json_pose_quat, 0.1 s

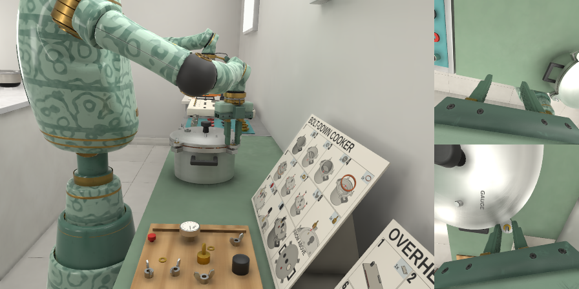R 447 -109 153, 1 0 -100, 96 26 1, 23. L 412 329 254, 0 0 -100, -13 -99 0, 60. Base. Camera 242 -1114 422, 15 95 -27, 99 -14 4
{"right": {"position": [0.447, -0.109, 0.153], "rotation": [0.002, 0.607, 0.795, 0.002], "gripper": 0.023}, "left": {"position": [0.412, 0.329, 0.254], "rotation": [0.001, -0.998, 0.064, 0.002], "gripper": 0.060}, "base": [0.000, 0.000, 0.000]}

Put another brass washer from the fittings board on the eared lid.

{"right": {"position": [0.446, -0.109, 0.153], "gripper": 0.029}, "left": {"position": [0.411, 0.329, 0.254]}}
